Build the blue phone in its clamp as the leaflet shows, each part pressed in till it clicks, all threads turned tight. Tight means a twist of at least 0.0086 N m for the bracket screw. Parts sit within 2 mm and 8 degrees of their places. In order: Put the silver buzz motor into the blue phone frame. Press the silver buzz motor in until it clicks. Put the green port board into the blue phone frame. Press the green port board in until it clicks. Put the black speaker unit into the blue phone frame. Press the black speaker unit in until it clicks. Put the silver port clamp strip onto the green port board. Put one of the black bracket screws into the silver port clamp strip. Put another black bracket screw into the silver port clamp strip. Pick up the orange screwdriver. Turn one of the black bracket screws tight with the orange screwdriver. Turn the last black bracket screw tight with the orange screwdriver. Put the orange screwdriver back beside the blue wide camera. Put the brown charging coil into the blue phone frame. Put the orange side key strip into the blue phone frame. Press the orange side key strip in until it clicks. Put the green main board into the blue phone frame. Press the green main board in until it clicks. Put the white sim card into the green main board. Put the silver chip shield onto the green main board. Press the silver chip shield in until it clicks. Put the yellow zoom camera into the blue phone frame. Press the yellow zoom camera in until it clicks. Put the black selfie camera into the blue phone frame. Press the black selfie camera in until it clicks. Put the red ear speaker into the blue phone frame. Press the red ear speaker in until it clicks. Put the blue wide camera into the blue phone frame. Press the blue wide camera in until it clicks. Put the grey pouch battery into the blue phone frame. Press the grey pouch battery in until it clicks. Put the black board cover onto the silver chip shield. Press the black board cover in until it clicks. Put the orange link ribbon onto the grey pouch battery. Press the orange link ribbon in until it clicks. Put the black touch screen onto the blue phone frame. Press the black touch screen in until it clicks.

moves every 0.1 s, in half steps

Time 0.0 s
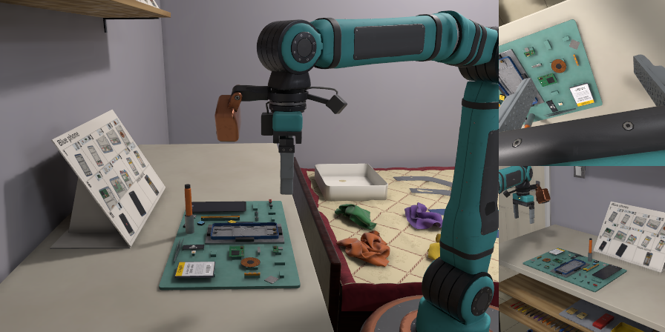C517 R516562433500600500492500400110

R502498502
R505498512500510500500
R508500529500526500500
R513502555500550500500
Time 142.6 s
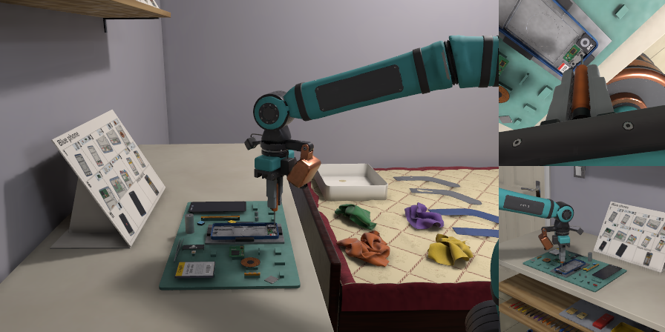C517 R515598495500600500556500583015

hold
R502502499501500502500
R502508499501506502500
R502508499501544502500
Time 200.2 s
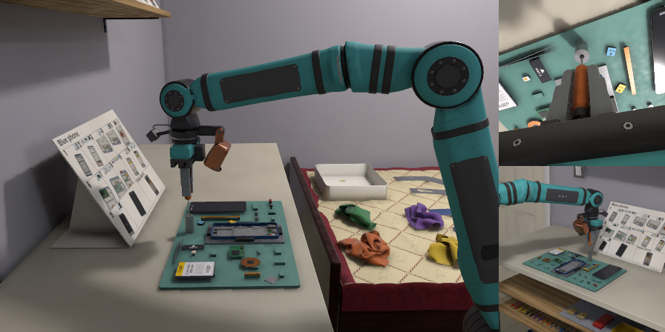C517 R461591497500600500509500600015

R502526498
R502538500
R502544500
R502540500
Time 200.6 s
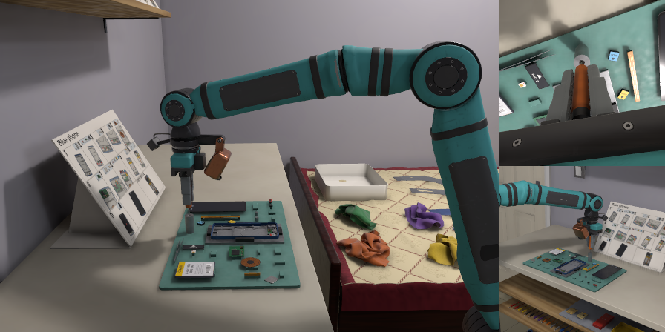C517 R462596497500600500509500600015

R502530498
R502514498
R502504498500500500517
hold
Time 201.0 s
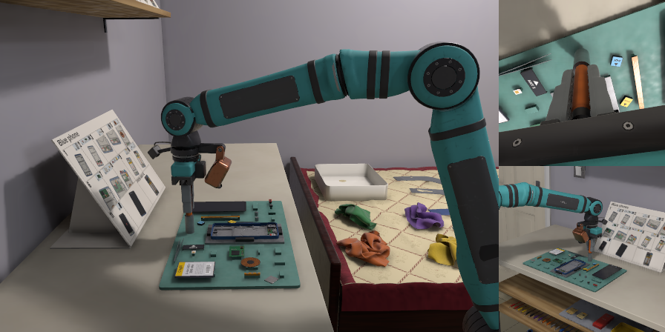C517 R462601497500600500509500600015

hold
hold
hold
hold
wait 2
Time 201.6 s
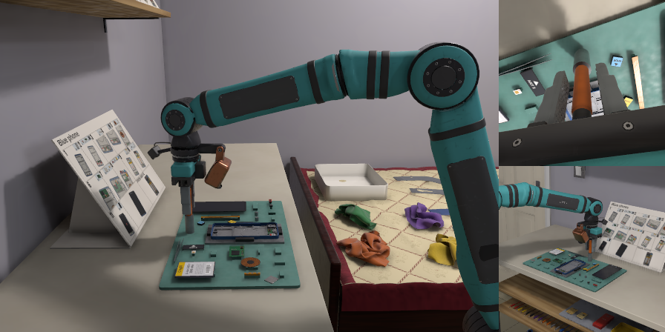C517 R462601497500600500509500600032

R510496499
R520498498
R538496495
R549498492500498502500
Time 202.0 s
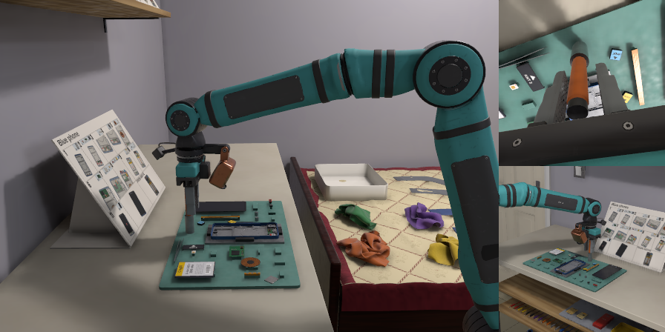C517 R464602497500600500509500600032

R552496479500482502500
R549500462500462500517
R550502439500432500500
R558506420502410500500
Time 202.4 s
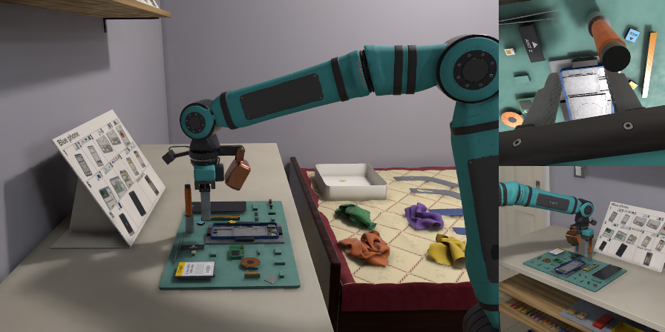C517 R474602490500600500482500598049

R568508409502396500500
R573510404500392500500
R571514405500390500500
R570516405500390500500
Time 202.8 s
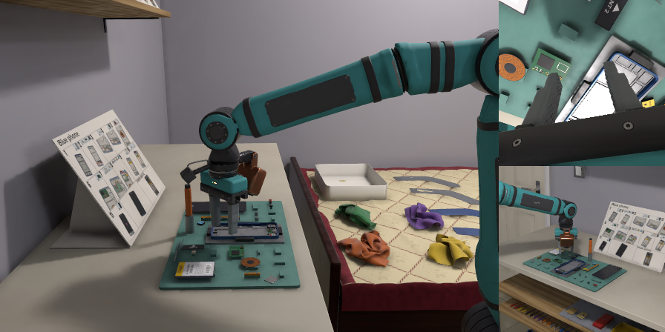C517 R486604473499600500425499567049

R569518406501390499500
R569520408499394498500
R559518422499410498500
R546514441500430500500
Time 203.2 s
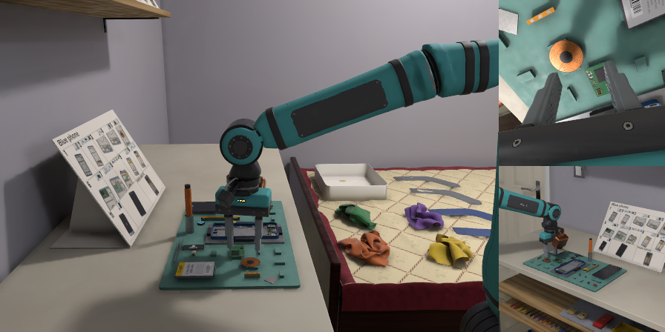C517 R497608458500600500401500512049

R527508467500458500500
R513502485
hold
hold
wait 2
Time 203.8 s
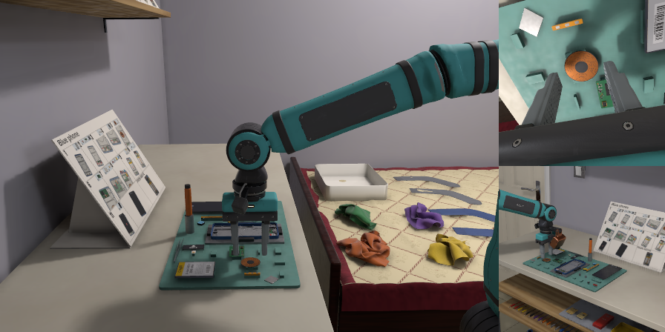C517 R499609455500600500400500499049

hold
R502498502
hold
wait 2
R502510498
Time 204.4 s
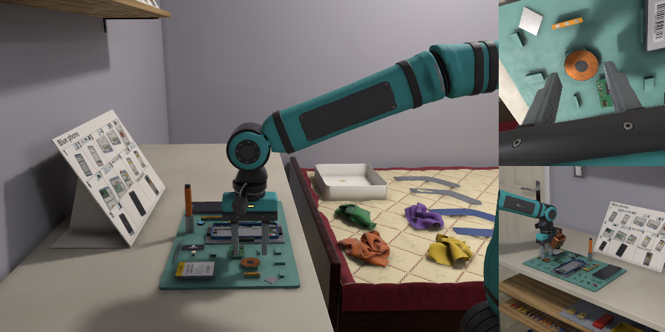C517 R500609456500600500400500499049

R502524498
R502530498
R502526500
R502514500
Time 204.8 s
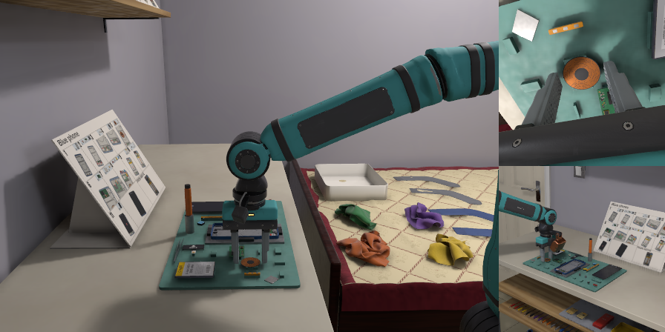C517 R500614455500600500400500499049

R502506500
hold
R502498500500500500497
R502498500500500500496
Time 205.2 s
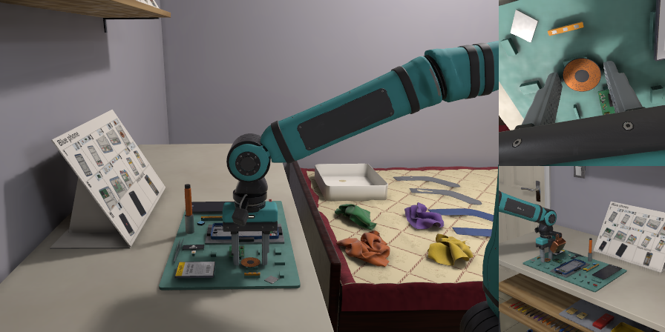C517 R500615455500600500400500499049

hold
R502498500500500500497
hold
R502496500500500502497
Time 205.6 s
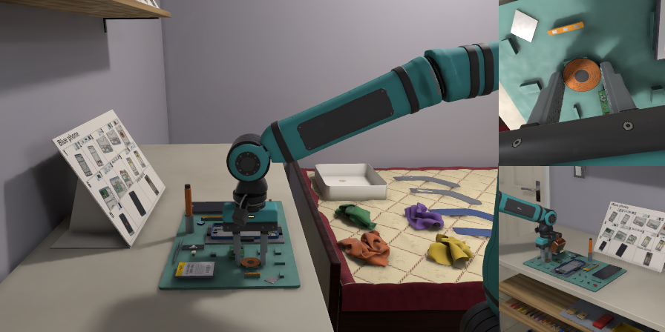C517 R500615455500600500400500499042

hold
hold
hold
hold
R500488500
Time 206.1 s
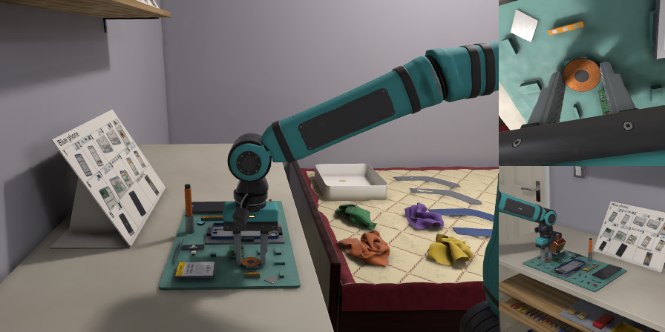C517 R500614455500600500400500499041

R500478500
R502472500
R502474502
R502480518
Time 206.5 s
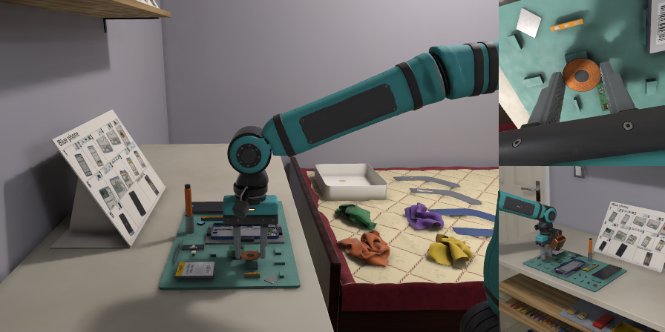C517 R500610456499600500400499499041

R502486538
R501490566
R501490586
R499492600
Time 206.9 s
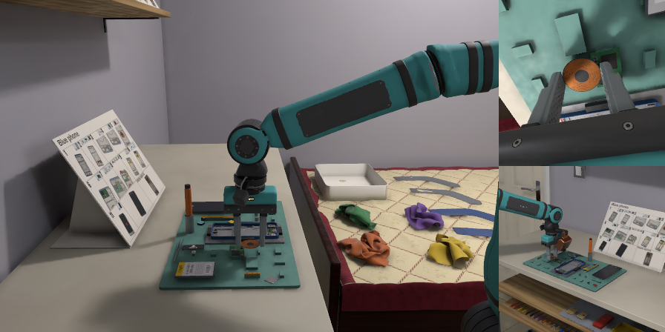C517 R499609467500600500400500499041

R501494604
R501498604
R501502600
R501504586
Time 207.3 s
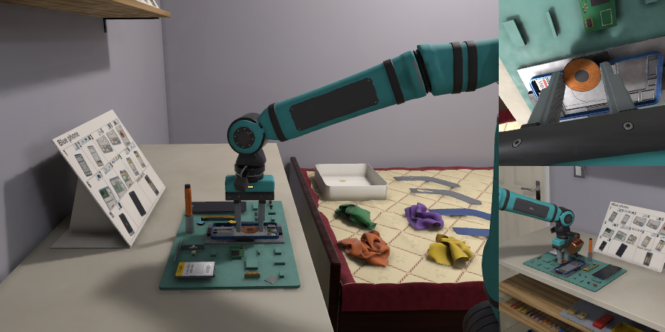C517 R499609485499600499400499499041

R501504566
R502500538
R502498516
R502498504
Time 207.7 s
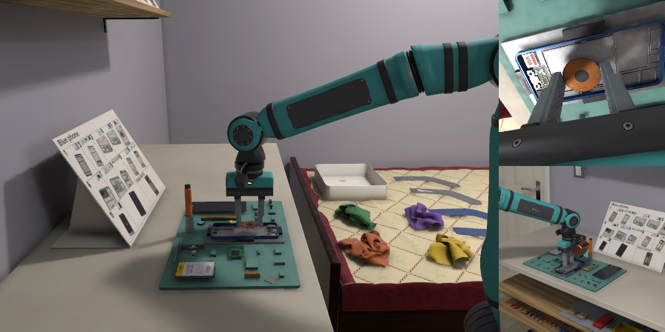C517 R499609492500600500400500499041

hold
hold
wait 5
R500510498
R500522498
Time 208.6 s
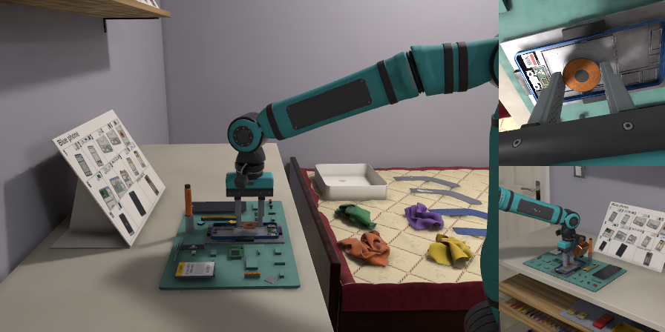C517 R499610492500600500400500499041

R500526498
R502518500
hold
R502500500500500500504
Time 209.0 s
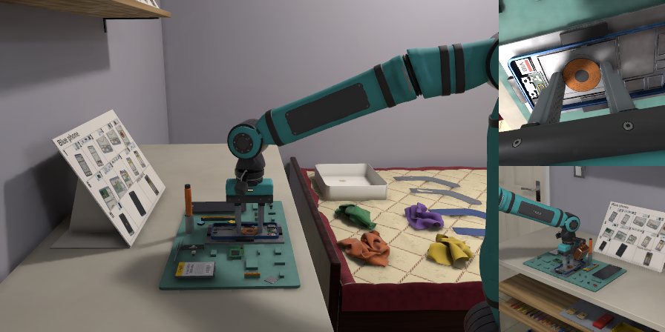C517 R499614492500600500400500499041

hold
hold
hold
R502498498
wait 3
R502488500
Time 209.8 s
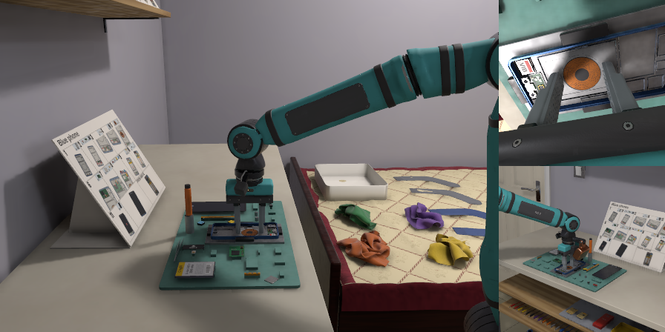C517 R499614492500600500400500499045

R502480500
R502474500
R502476496
R502482478
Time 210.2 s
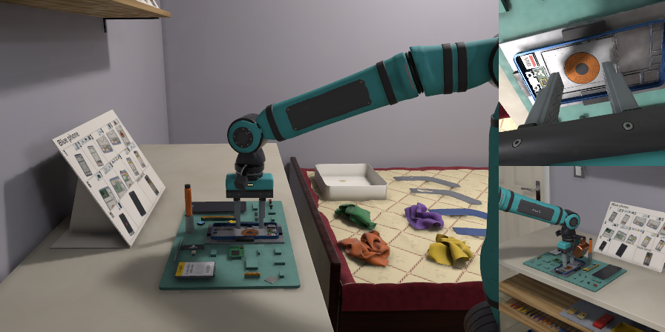C517 R499610492500600500400500499045

R502488456500500500494
R503490426
R503490402
R505490386
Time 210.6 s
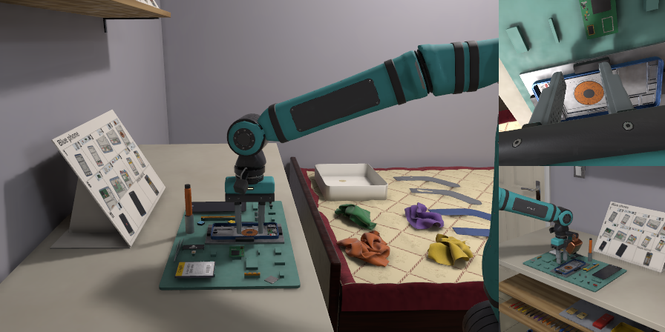C517 R499609481500600500400500499039

R505492382
R505494382
R505496382
R505500382
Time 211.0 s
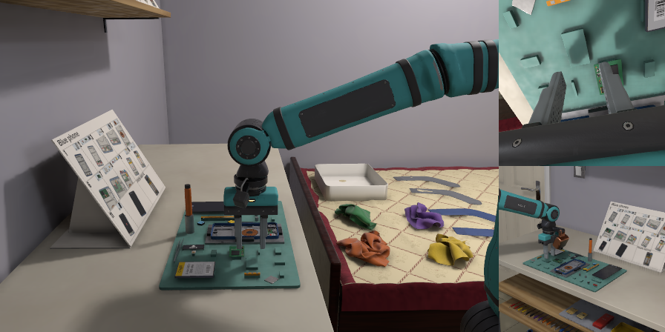C517 R500608461500600501400500499039

R505502386
R503502402
R503502424
R502502456
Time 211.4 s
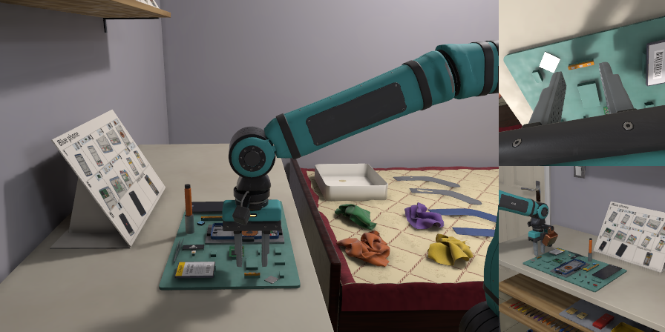C517 R500609442500600501400500499039

hold
R502498496
hold
hold
R502510500
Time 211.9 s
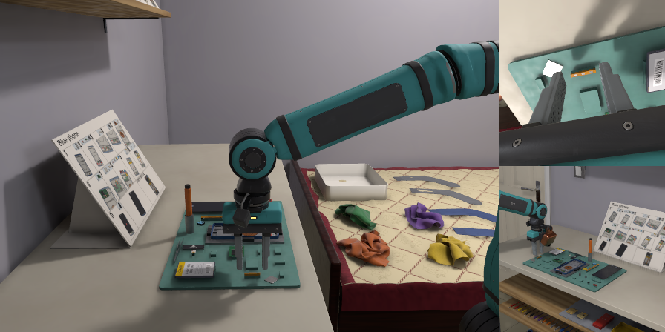C517 R500609441500600500400500499039

R502520500
R502526500
R502522500
R502512500
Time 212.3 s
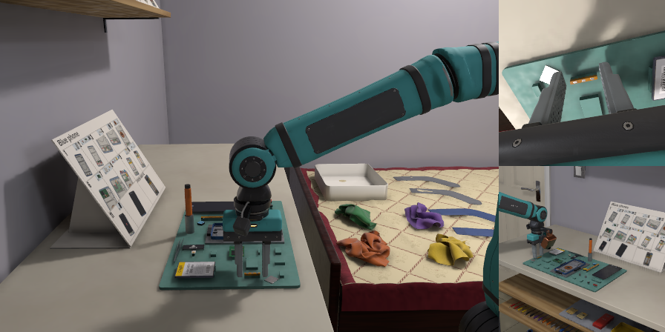C517 R501613441500600500400500499039

hold
hold
R502498500500500500491
hold
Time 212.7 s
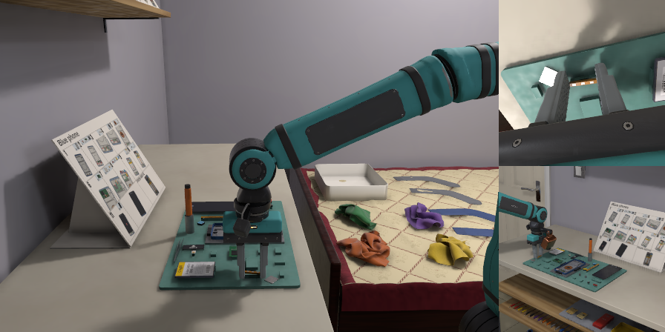C517 R501614441500600500400500499030

hold
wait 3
R500490500
R500482500
R502476500
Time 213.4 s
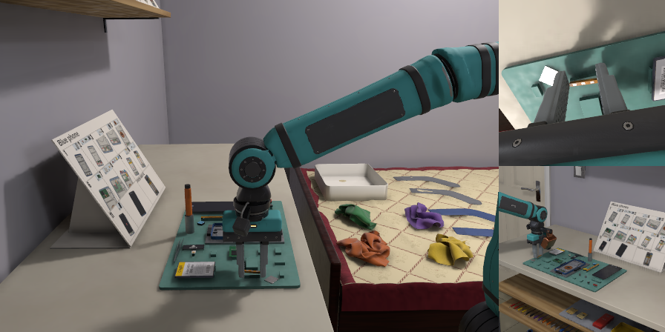C517 R500612440500600500400500499032

R502478504
R502482524
R500488550
R497490584
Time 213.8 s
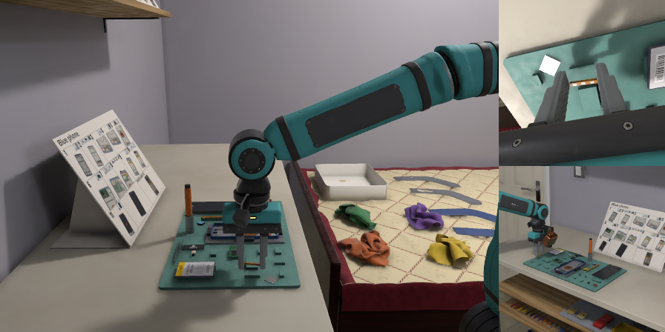C517 R500609444500600500400500499032

R495492610
R493492628
R493494634
R495496634
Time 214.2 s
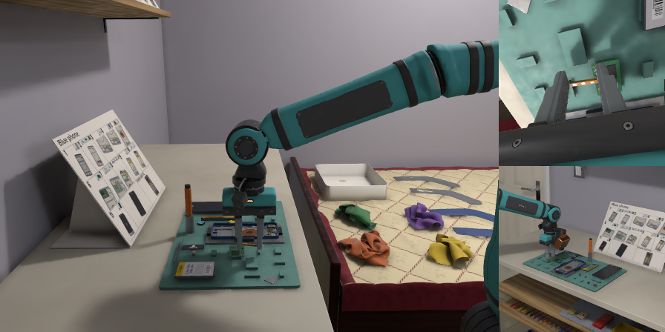C517 R499608464500600499400500499032

R495498634
R495500634
R495502630
R497502612
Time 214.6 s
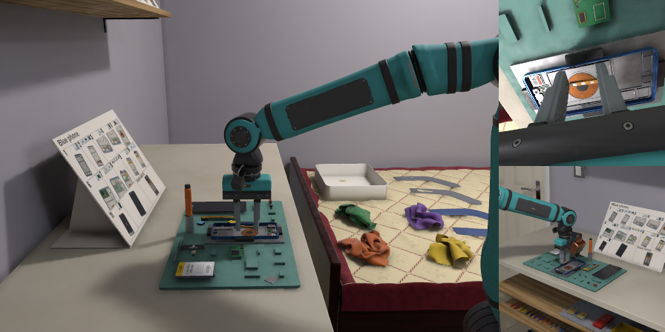C517 R498609487500600499400500499032

R497502586
R500500550
R500500522
hold
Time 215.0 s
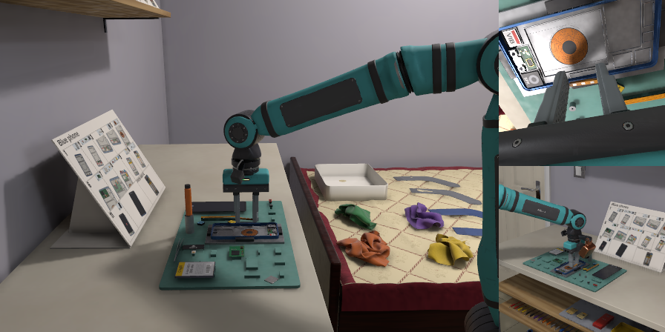C517 R497609499500600499400500499032

hold
hold
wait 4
R502508496
R502516496500502500500
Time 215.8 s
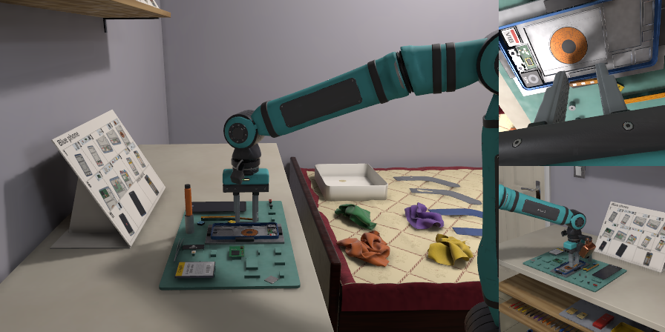C517 R497609499500600500400500499032

R502520496
R500514498
hold
R502502498500500500503
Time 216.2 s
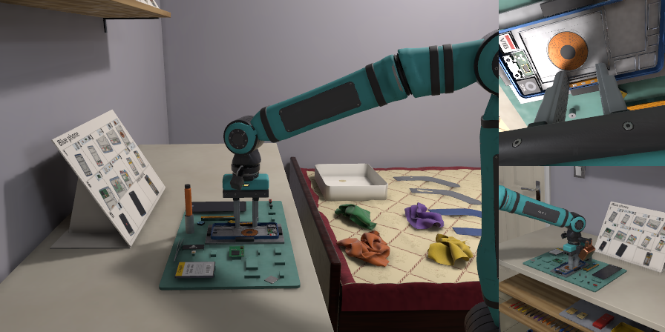C517 R497613499500600500400500500032

hold
R502498500
R500492500
R500488500
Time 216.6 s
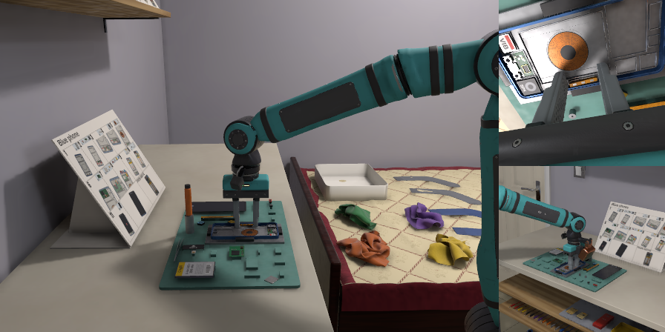C517 R497613499500600500400500500035

R502490498
hold
hold
R502498498500500500465
